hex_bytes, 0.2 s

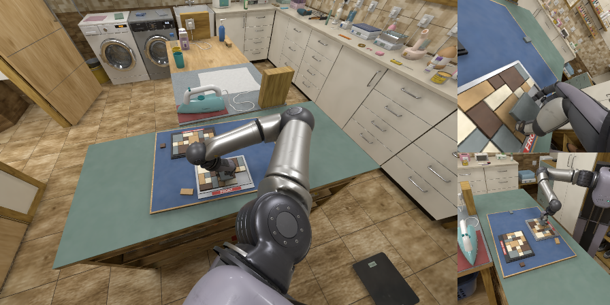R -12 572 334, -4 100 -1, 97 4 26, 31, tips 13 9 105, 13 68 105, 5 37 53, -8 35 48. Base. Head -57 52. Camera 631, 0 79 61, 100 0 0

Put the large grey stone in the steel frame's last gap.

7AD99E810824807834CF1800800800800800800800800800800800800800800800800800
